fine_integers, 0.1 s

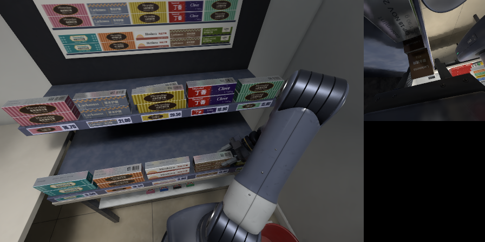R 343 -109 74, 0 77 -64, -100 0 0, 55. Base. Head -10 46. Camera 20 139 694, 69 -12 -72, -17 -99 0
34302,-10865,7404,-16972,17038,7997,5517,0,0,0,-1705,7992

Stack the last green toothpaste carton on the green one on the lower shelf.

34285,-11125,7944,-16957,17050,7986,5518,-1,9,1,-1701,7992
